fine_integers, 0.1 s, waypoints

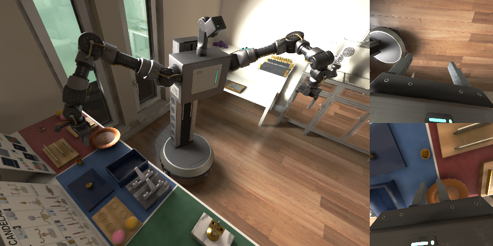R 123 -755 124, 2 -7 -100, -94 -35 1, 26. L 514 487 234, 0 0 -100, 98 22 0, 90. Camera 891 -631 833, -62 40 -67, 50 86 5
12286,-75469,12430,25429,-17652,836,2624,51414,48748,23410,-19599,-24552,12,9000

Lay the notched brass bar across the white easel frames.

2426,-77638,10265,25567,-17658,603,2625,51375,48755,23417,-19566,-24572,-5,9000
